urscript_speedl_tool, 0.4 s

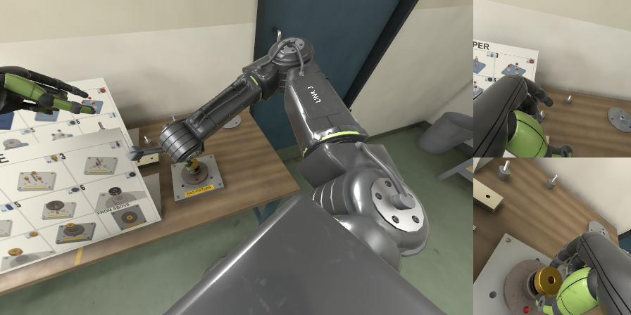R -150 422 319, 0 100 0, -24 0 97, 24, tips 16 20 124, 14 74 125, 7 45 63, -10 43 56, -22 42 51. L -325 185 304, 57 68 46, 63 0 -78, 40, tips 15 -9 124, 15 -85 125, 6 -43 74, -10 -40 66, -22 -39 59. Base. Head -39 51. Camera 1420, 0 78 63, 100 0 0

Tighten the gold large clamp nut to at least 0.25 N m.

speedl(in_tool([-0.002, -0.003, 0.001, 0.02, 0.01, -1.88]), a=5) # right
rq_move(176) # right
set_thumb([-0.001, -0.006, 0.000]) # right
set_index([0.002, 0.004, 0.000]) # right
set_middle([0.000, -0.005, 0.023]) # right
set_ring([0.001, -0.005, 0.020]) # right
set_little([0.001, -0.005, 0.016]) # right
speedl(in_tool([0.003, 0.001, 0.003, 0.00, 0.00, 0.00]), a=5) # left
rq_move(149) # left
set_thumb([0.000, 0.000, 0.000]) # left
set_index([0.000, 0.000, 0.000]) # left
set_middle([0.000, 0.000, 0.000]) # left
set_ring([0.000, 0.000, 0.000]) # left
set_little([0.000, 0.000, 0.000]) # left
set_base([0.000, 0.000, 0.000])
set_head([0.00, 0.00])
